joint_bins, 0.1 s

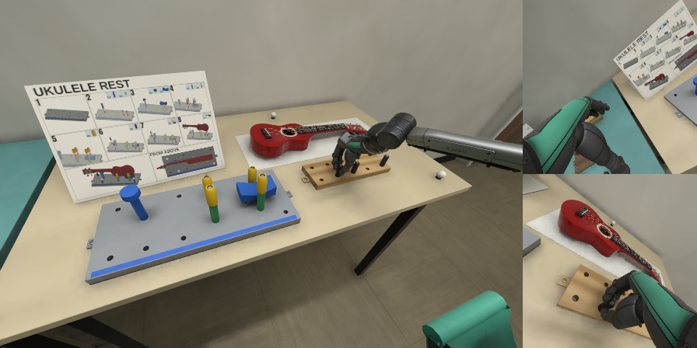R joints 102 86 -109 103 -115 45 -142, 511 -445 49, -1 1 -100, 99 -16 -1, 11, tips 15 34 125, 24 60 125, 6 59 126, -10 40 66, -21 40 59. L joints 5 90 35 109 89 -85 19, 448 419 325, 0 -1 -100, -100 0 0, 96, tips 15 12 123, 21 -106 124, 4 -106 125, -13 -107 122, -28 -104 102. Torso joints 238. Base. Head -20 36. Camera 139 -30 473, 68 -28 -68, -34 -94 4

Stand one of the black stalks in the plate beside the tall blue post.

128 128 128 128 128 128 128 24 128 128 128 128 127 128 128 128 128 128 128 128 128 128 128 128 128 128 128 128 128 128 255 128 128 128 128 128 128 128 128 128 128 128 128 128 128 128 128 128 128 128 128 128
